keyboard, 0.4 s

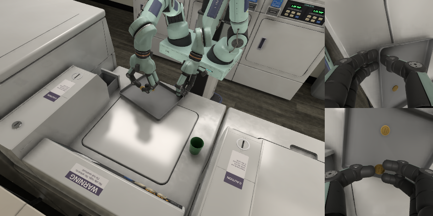R -55 662 697, -2 100 -4, 89 0 -46, 13, tips 0 -19 158, 15 16 159, -15 16 160. L 133 712 728, -27 91 -33, -57 -42 -70, 1, tips 0 13 176, 15 -10 178, -15 -10 178. Camera 737, 4 75 66, 100 -6 0

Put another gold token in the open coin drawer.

R> a90 r12 w19 k2 q8 j2 x13 L> x1
